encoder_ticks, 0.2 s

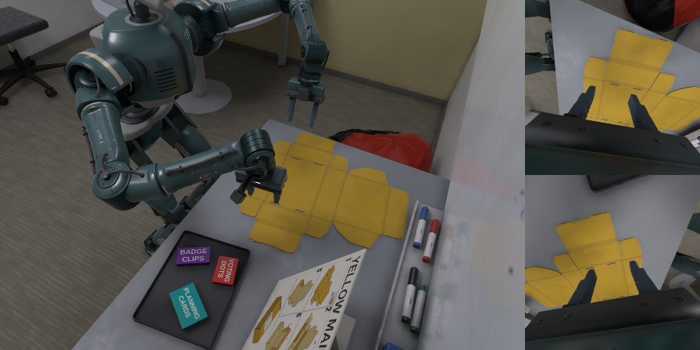R joints 76 41 -62 84 90 -99 -56, 521 -198 864, -3 26 -97, -99 -13 0, 60. L joints 110 40 -111 99 112 -68 -31, 479 127 868, 3 -25 -97, 99 11 0, 60. Torso joints 259. Base. Camera 773 -712 1531, -31 62 -72, 88 47 3
2908,2511,1345,3007,3070,924,1415,60,3301,2500,790,3172,3319,1279,1700,60,259,0,0,2048

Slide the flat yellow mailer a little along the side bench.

2908,2511,1345,3007,3070,924,1415,60,3301,2502,789,3173,3318,1280,1702,60,259,0,0,2048
